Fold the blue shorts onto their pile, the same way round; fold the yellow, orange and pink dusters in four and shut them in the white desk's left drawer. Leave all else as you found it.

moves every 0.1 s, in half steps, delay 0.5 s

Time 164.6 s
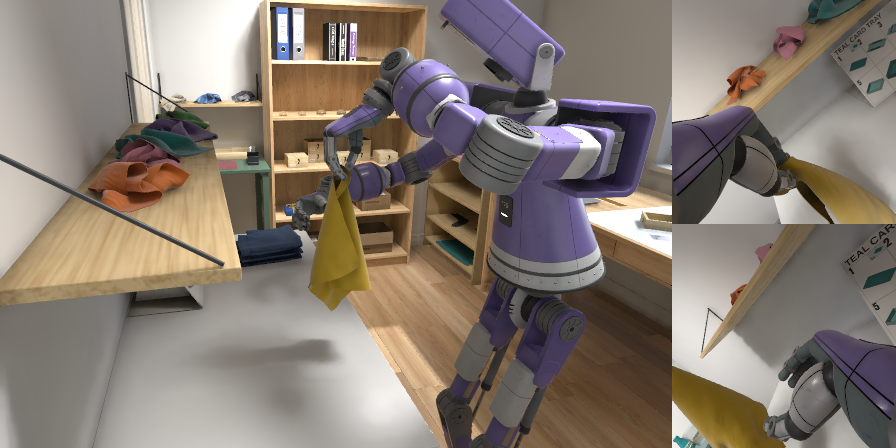C520 R489603541533515407406500466046t515516625i521577625m504577626r487578622e562588623 L502558480497599488598505519000t515462625i521449626m505456623r487453621e559533425

R504510486498500499500 L497502485472498500500e501456522
R504512486498500499500 L497504485472498500500e500456523
R504510486497500501500 L496500486472498500500e500456528
R504512486498500499500 L497504485473498498500e499460530
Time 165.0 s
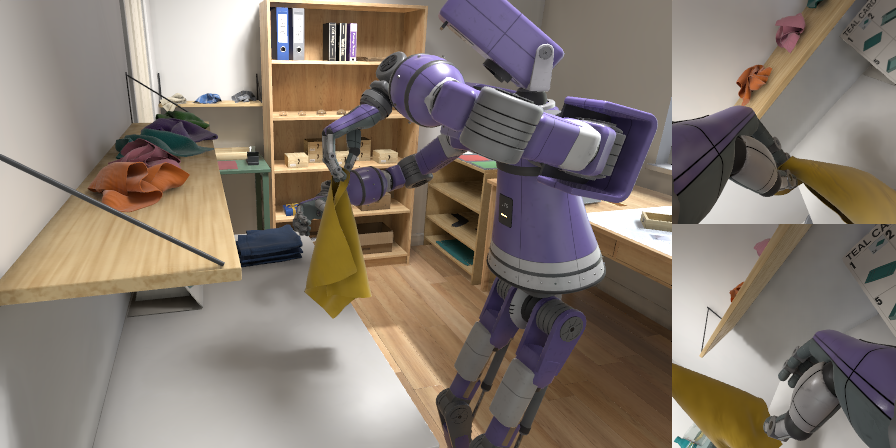C520 R489605538534514407406500466046t515516625i521577625m504577626r487578622e562590622 L501558477498596471598508519000t515462625i521449626m505456623r487453621e559525428

R505508484498500499500 L496500486472498500500e501460531
R505510484498500499500 L497504485472498500500e500462532
R504512486498500499500 L497502485473498498500e499466534
R504512486498500499500 L497502485473498498500e495476532
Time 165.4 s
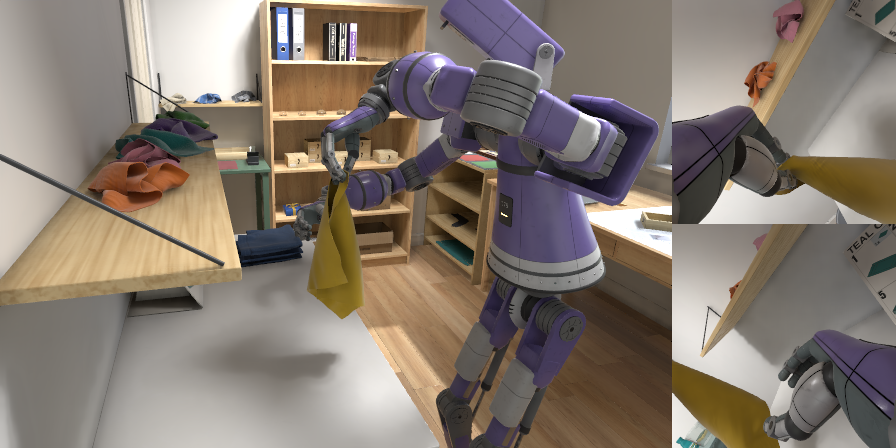C520 R490608535534513407406500466046t515516625i521577625m504577626r487578622e562593620 L501559472499587451598512518000t516462625i521449626m505456623r487453621e559514433

R504508486 L496500486474498501500e496476535
R504512486498500499500 L497506485472498500500e495478536
R504510486 L497502485472498500500e496480535
R504510486498500499500 L497504485475498499500
